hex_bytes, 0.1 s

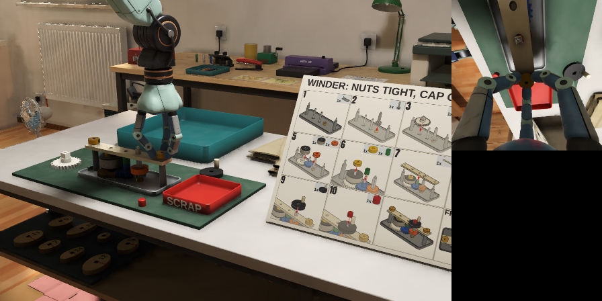R -143 363 1112, -1 100 0, 95 1 31, 21, tips 0 -19 146, 16 8 146, -16 9 147. Base. Camera 460, 0 31 95, 100 1 0

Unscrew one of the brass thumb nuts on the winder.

8018037FA7FE80A53CF45800800800800800800800800800800800800
